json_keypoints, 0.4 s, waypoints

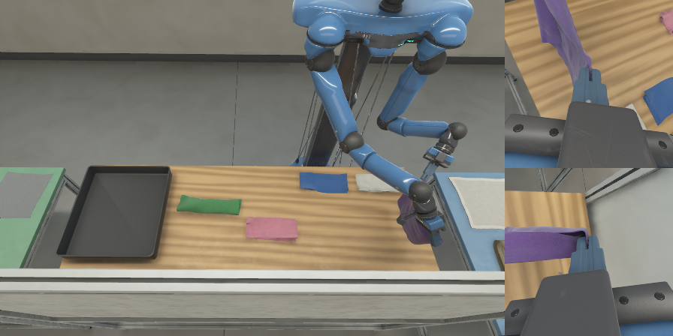R 708 203 282, 56 45 -70, 78 1 63, 2. L 430 255 280, 65 -47 -60, -59 -81 0, 2. Base. Camera 1029 -481 1278, -54 0 -84, -1 100 1
{"right": {"points": [640.4, 149.4, 365.2, 699.1, 203.2, 274.7, 716.2, 203.3, 288.6]}, "left": {"points": [352.5, 311.4, 352.1, 423.6, 246.6, 279.5, 436.4, 264.3, 279.6]}, "base": [0.0, 0.0, 0.000]}

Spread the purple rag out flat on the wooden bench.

{"right": {"points": [648.0, 138.5, 367.0, 696.5, 197.5, 273.7, 714.0, 202.1, 288.5]}, "left": {"points": [348.9, 315.9, 353.5, 418.7, 252.0, 279.1, 430.7, 268.1, 279.2]}}
